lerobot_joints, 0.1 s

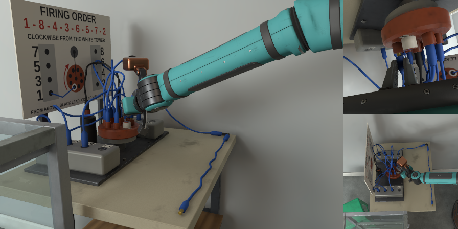R joints 30 12 102 -82 28 95, 751 -524 938, 44 -80 -42, 88 48 0, 13. Camera 571 387 1142, 5 -97 -22, -100 -5 0
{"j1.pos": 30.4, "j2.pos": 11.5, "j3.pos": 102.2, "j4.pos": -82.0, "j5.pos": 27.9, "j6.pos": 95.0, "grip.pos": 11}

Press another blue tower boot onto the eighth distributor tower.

{"j1.pos": 30.3, "j2.pos": 11.9, "j3.pos": 102.5, "j4.pos": -82.6, "j5.pos": 27.9, "j6.pos": 95.8, "grip.pos": 0}
